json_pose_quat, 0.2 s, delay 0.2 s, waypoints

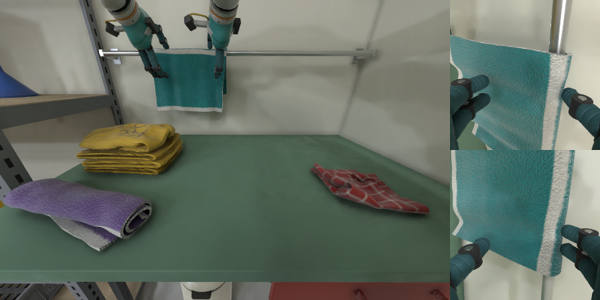R 752 29 1140, 86 17 -49, 48 10 87, 80, tips 0 -49 146, 12 48 147, -12 48 147. L 758 194 1139, 86 -13 -49, 49 -7 87, 81, tips 0 50 146, 12 -48 146, -12 -48 147. Base. Head 0 24. Camera 200 0 1074, 91 0 -41, 0 -100 0
{"right": {"position": [0.752, 0.029, 1.140], "rotation": [0.324, 0.545, 0.668, 0.388], "gripper": 0.080, "thumb": [0.000, -0.049, 0.146], "index": [0.012, 0.048, 0.147], "middle": [-0.012, 0.048, 0.147]}, "left": {"position": [0.758, 0.194, 1.139], "rotation": [0.381, 0.655, 0.564, 0.328], "gripper": 0.081, "thumb": [0.000, 0.050, 0.146], "index": [0.012, -0.048, 0.146], "middle": [-0.012, -0.048, 0.147]}, "base": [0.000, 0.000, 0.000], "head": [-0.002, 0.418]}

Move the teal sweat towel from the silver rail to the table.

{"right": {"position": [0.752, -0.001, 1.140], "rotation": [0.325, 0.550, 0.668, 0.380], "gripper": 0.077, "index": [0.012, 0.047, 0.147], "middle": [-0.012, 0.043, 0.147]}, "left": {"position": [0.758, 0.169, 1.139], "rotation": [0.381, 0.656, 0.564, 0.328], "gripper": 0.078, "thumb": [0.000, 0.048, 0.146], "index": [0.012, -0.048, 0.147]}}
